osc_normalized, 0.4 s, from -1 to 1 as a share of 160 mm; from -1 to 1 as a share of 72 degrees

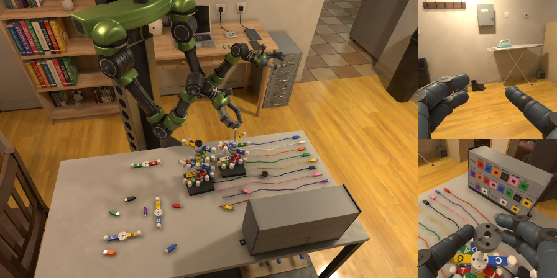R 635 -72 1060, 86 -12 -50, -1 -98 21, 27, tips 0 -24 145, 12 18 146, -12 22 147. L 570 437 1099, 81 58 -2, 57 -81 -14, 43, tips 0 31 145, 12 -30 146, -12 -30 146. Base. Camera 1066 -825 1837, -42 56 -72, 78 62 2

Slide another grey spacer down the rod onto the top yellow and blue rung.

[0.000, 0.001, -0.046, 0.000, 0.000, 0.000, 0.81, 0.000, -0.006, -0.001, 0.000, 0.007, 0.000, 0.000, 0.000, 0.000, 0.000, 0.000, 0.000, 0.000, 0.000, 0.000, 0.31, 0.000, 0.000, 0.000, 0.000, 0.000, 0.000, 0.000, 0.000, 0.000, 0.000, 0.000, 0.000]
